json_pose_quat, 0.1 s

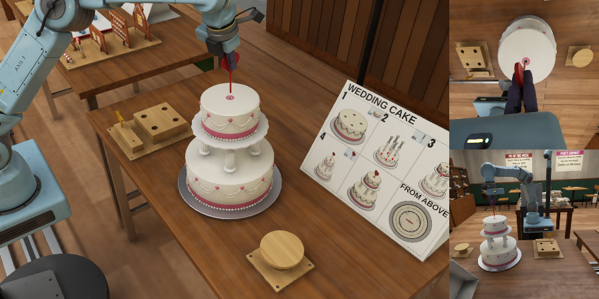R 613 -275 391, 26 5 -96, 17 -99 0, 4. Camera 114 -970 854, 43 63 -65, 82 -57 -1
{"arm": {"position": [0.613, -0.275, 0.391], "rotation": [0.012, -0.988, -0.083, -0.133], "gripper": 0.004}}

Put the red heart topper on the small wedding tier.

{"arm": {"position": [0.611, -0.276, 0.381], "rotation": [0.011, -0.988, -0.083, -0.133], "gripper": 0.001}}
